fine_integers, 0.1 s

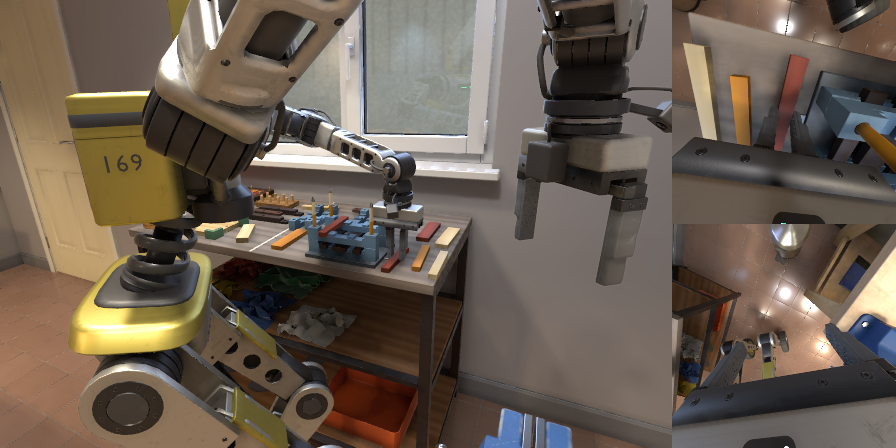R 398 -284 231, 0 0 -100, 0 -100 0, 110. L 400 211 18, 0 0 -100, -75 66 1, 18. Base. Camera 86 -614 402, 19 93 -33, 98 -21 -4
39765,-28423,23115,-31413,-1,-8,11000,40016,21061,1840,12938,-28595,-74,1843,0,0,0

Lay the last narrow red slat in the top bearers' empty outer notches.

39803,-28411,23127,-31415,0,-2,11000,40015,21066,2840,12914,-28601,6,0,-28,-5,2
